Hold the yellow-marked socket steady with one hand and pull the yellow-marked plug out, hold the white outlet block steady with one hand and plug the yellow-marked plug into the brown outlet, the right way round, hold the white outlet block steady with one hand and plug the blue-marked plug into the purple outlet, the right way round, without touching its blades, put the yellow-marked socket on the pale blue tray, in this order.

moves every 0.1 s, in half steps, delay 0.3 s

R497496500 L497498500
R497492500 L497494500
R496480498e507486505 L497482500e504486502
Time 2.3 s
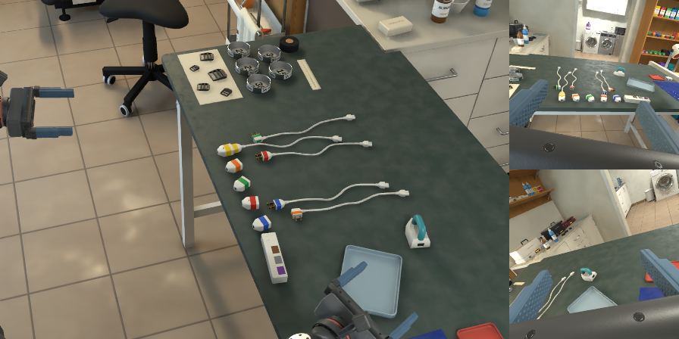C544 R569744429571507570567522429110e498701275 L411742542598507516515508402110e235765548

R497464497e508470504 L496466498e504470502
R497450497e507456505 L496450498e504456502
R497444500e505454506 L497444497e505454503
R497444500e505454506 L497446500e507456505
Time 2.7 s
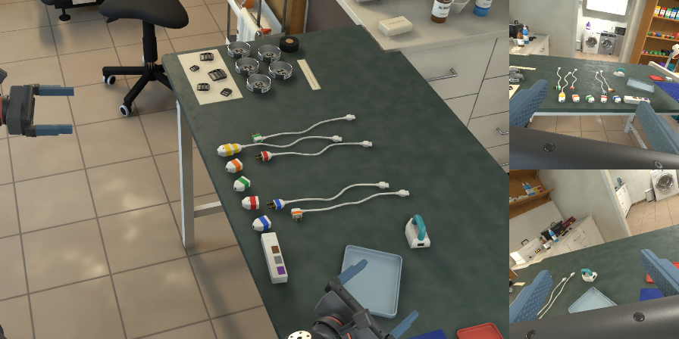C544 R569741429571507570567523429110e498699275 L411740542598507516515508402110e235764548

R497448500e507456505 L497450500e505456503
R497454500e507458505 L497454500e504458502
R497456500e507462505 L497454500e504460502
R496458498e507464505 L497458500e504462502
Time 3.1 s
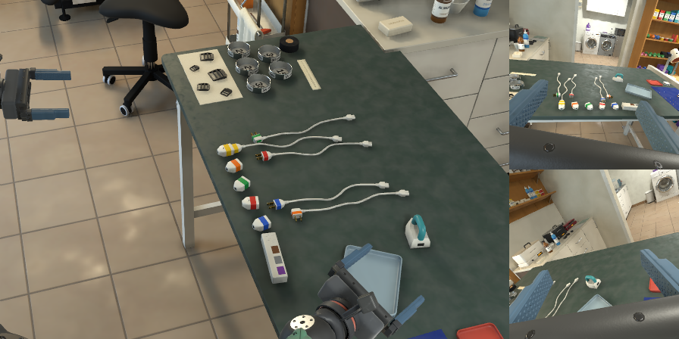C544 R569730429571507570567523429110e497689274 L411729542598507516515508402110e235754548

R496458498e508464504 L496460498e504464502
R496462498e511466504 L497466497e503466500
R497476500e514476507 L497478497e503474500
hold
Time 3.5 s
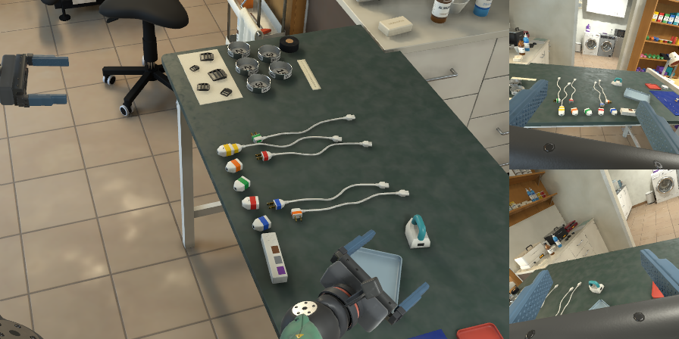C544 R569721429571507570567523429110e497680274 L411720542598507516515508402110e235745548

L497498500
hold
hold
hold
